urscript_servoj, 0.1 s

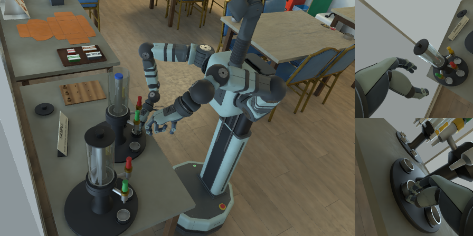R joints 89 34 -3 111 -60 32 -93, 395 -222 770, 20 12 -97, 84 48 24, 0, tips 14 34 104, 21 45 105, 8 44 105, -8 36 47. L joints 153 30 36 69 51 -46 -63, 570 274 1287, -1 0 -100, -93 37 1, 55, tips 13 -5 104, 20 -73 105, 6 -73 106, -8 -34 55. Torso joints 773. Base. Camera 929 827 1939, -45 -60 -66, -87 47 16
servoj([1.5547, 0.5933, -0.0540, 1.9415, -1.0534, 0.5616, -1.6205]) # right
rq_move(255) # right
set_thumb([0.014, 0.034, 0.104]) # right
set_index([0.021, 0.045, 0.105]) # right
set_middle([0.008, 0.044, 0.105]) # right
set_ring([-0.008, 0.036, 0.047]) # right
servoj([2.6697, 0.5236, 0.6349, 1.2068, 0.8824, -0.7999, -1.1076]) # left
rq_move(81) # left
set_thumb([0.013, -0.005, 0.104]) # left
set_index([0.020, -0.073, 0.105]) # left
set_middle([0.006, -0.073, 0.106]) # left
set_ring([-0.008, -0.034, 0.055]) # left
set_torso([0.773])
set_base([0.000, 0.000, 0.0000])

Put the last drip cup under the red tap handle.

set_thumb([0.015, 0.039, 0.102]) # right
set_index([0.020, 0.043, 0.104]) # right
set_middle([0.007, 0.041, 0.103]) # right
rq_move(79) # left
set_base([0.000, 0.000, 0.0001])
